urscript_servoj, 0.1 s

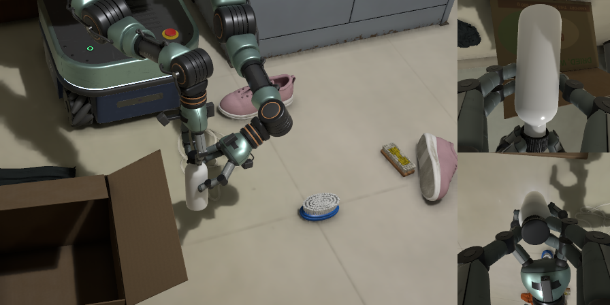R joints 74 -22 32 -8 -97 -159, 699 -6 347, 18 2 -98, -98 3 -18, 23, tips 0 -20 144, 12 21 146, -12 19 146. L joints 58 -3 30 61 -78 172, 706 -1 272, 14 -88 -46, 98 7 17, 43, tips 0 35 145, 12 -25 147, -12 -26 146. Torso joints 20. Camera 1808 -464 1641, -62 30 -73, 36 93 8
servoj([1.2946, -0.3835, 0.5550, -0.1445, -1.6883, -2.7819]) # right
rq_move(208) # right
set_thumb([0.000, -0.020, 0.144]) # right
set_index([0.012, 0.021, 0.146]) # right
set_middle([-0.012, 0.019, 0.146]) # right
servoj([1.0139, -0.0560, 0.5153, 1.0609, -1.3619, 3.0047]) # left
rq_move(168) # left
set_thumb([0.000, 0.035, 0.145]) # left
set_index([0.012, -0.025, 0.147]) # left
set_middle([-0.012, -0.026, 0.146]) # left
set_torso([0.020])

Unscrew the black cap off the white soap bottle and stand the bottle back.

servoj([1.3019, -0.3823, 0.5516, -0.1413, -1.6949, -2.9368]) # right
rq_move(237) # right
set_thumb([0.000, 0.012, 0.127]) # right
set_index([0.012, -0.005, 0.135]) # right
set_middle([-0.012, -0.005, 0.135]) # right
servoj([1.0213, -0.0552, 0.5049, 1.0638, -1.3636, 3.0062]) # left
rq_move(198) # left
set_thumb([0.000, 0.000, 0.132]) # left
set_index([0.012, 0.006, 0.134]) # left
set_middle([-0.012, 0.002, 0.135]) # left
